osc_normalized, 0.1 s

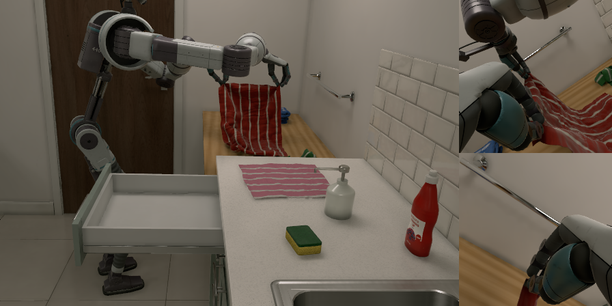R 820 -207 1116, 16 -7 -98, 90 -39 18, 0, tips 22 52 152, 30 69 154, 6 69 153. L 545 -90 1115, 33 -18 -93, -82 44 -38, 0, tips 22 -53 151, 30 -67 153, 6 -67 154. Base. Camera -367 -2105 1503, 41 85 -33, 91 -42 5

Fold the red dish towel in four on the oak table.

[0.000, 0.000, 0.000, 0.000, 0.000, 0.000, 1.00, 0.000, 0.000, 0.000, 0.000, 0.000, 0.000, 0.000, 0.000, 0.000, 0.000, 0.000, 0.000, 0.000, 0.000, 0.000, 1.00, 0.000, 0.000, 0.000, 0.000, 0.000, 0.000, 0.000, 0.000, 0.000, 0.000, 0.000, 0.000]
